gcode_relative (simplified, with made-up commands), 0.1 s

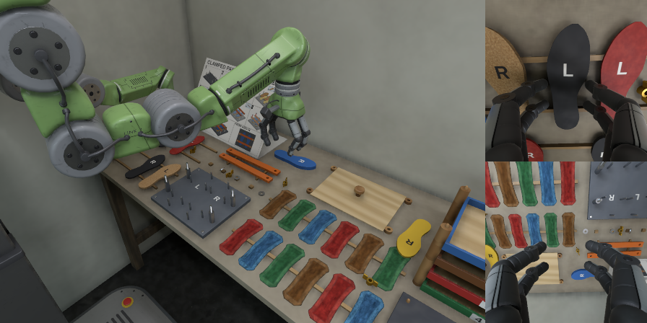R 539 -329 241, 0 0 -100, 0 100 0, 58, tips 18 -37 147, 18 37 147, -18 37 147, -18 -37 147. L 571 241 18, -1 0 -100, -6 -100 0, 55, tips 18 36 147, 18 -35 146, -18 -36 147, -18 36 147. Base. Camera -69 -735 709, 60 55 -59, 67 -75 -1

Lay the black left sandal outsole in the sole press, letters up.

T1 G91 G1 X0.0 Y0.0 Z0.0 A0.0 B0.0 C0.0 S57.9
T2 G91 G1 X0.1 Y0.4 Z-0.4 A0.0 B0.0 C0.0 S38.6
T2 M100 (thumb) 0.0 -4.7 0.0
T2 M100 (index) 0.0 5.0 -0.4
T2 M100 (middle) 0.0 4.7 0.0
T2 M100 (ring) 0.0 -4.7 0.0
